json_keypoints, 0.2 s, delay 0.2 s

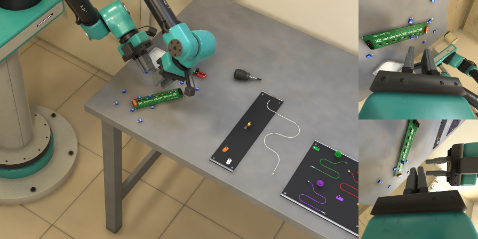R 651 45 95, 80 -22 -56, 60 27 75, 4. L 716 19 95, -48 -29 -83, -55 -64 54, 19. Camera 1380 -1098 1416, -30 58 -75, 84 53 7
{"right": {"points": [555.0, 71.5, 162.3, 643.9, 41.5, 86.6, 658.1, 47.9, 104.4]}, "left": {"points": [772.9, 53.1, 194.9, 704.9, 6.1, 105.8, 726.5, 31.5, 84.6]}}

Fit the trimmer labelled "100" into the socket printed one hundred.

{"right": {"points": [570.8, 68.5, 189.1, 618.0, 25.7, 87.0, 635.6, 27.0, 96.5]}, "left": {"points": [783.8, 67.3, 191.4, 711.6, 23.0, 102.4, 752.7, 41.7, 75.4]}}
